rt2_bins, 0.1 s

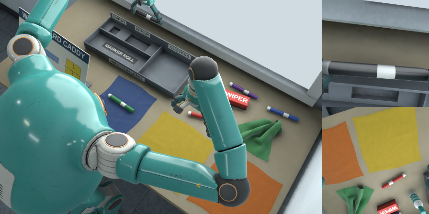R 337 -281 334, 0 1 -100, 0 100 1, 126, tips 0 -75 146, 12 74 147, -12 74 147. L 656 315 124, 10 3 -99, 29 -96 0, 126, tips 0 74 146, 12 -74 146, -12 -64 148. Base. Camera -117 -605 1264, 37 38 -85, 75 -66 3

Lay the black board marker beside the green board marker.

0 128 128 128 128 128 128 0 128 128 128 128 128 128 128 128 128 126 127 128 128 128 128 30 128 128 128 128 129 128 128 128 128 128 128 128
